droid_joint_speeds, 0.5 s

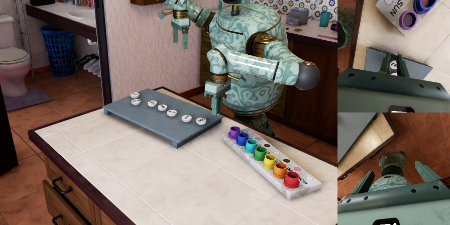R joints 137 33 -88 124 -91 110 -123, 354 -97 224, 0 0 -100, 0 -100 0, 110. L joints 99 86 -75 127 137 -120 26, 395 380 97, 0 -1 -100, 84 55 0, 18. Torso joints 204. Base. Camera 974 1478 701, -30 -84 -44, -94 34 -1

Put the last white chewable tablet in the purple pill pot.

[0.00, 0.00, 0.00, 0.00, 0.00, 0.00, 0.00, 0.00, -0.10, 0.43, -0.05, -0.11, -0.17, 0.22, -0.66, 0.86, 0.000, 0.000, 0.000, 0.000]
